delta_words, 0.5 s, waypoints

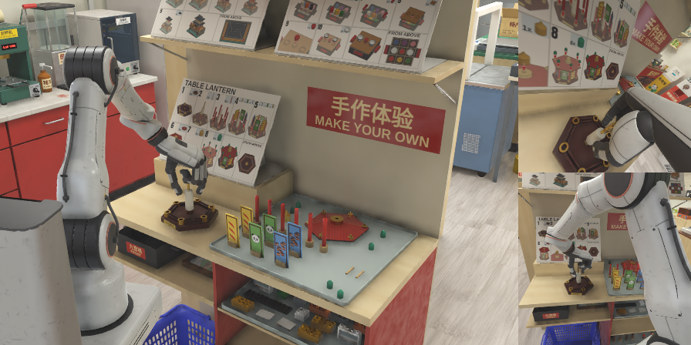R -220 724 1560, 0 100 4, 100 0 10, 23, tips 21 36 177, 22 98 178, 9 62 105, -14 57 94, -30 56 84. Base. Camera 831, 0 39 92, 100 0 0

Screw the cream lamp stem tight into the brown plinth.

R away 1 ccw 44 tipleft 1 open 1t500500500i500499500m500500500r500500500l500500500 B500500500
